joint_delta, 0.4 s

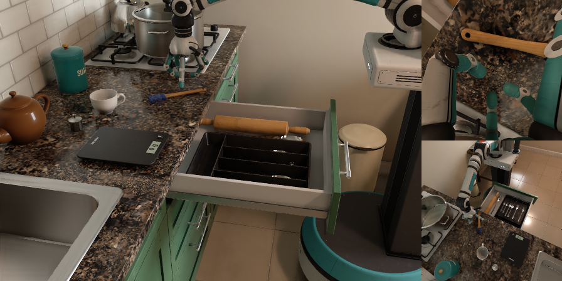R joints -10 64 45 0 70 19, 783 124 189, 1 0 -100, 99 -16 0, 37, tips 0 -27 133, 113 -37 129, 16 21 133, -15 22 133, -112 -36 129. Torso joints 720. Camera 376 1493 788, 19 -83 -52, -98 -22 -1

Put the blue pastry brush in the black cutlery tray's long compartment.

R497497510499494539499t500501500i500500500m499499500r500500500l500500500
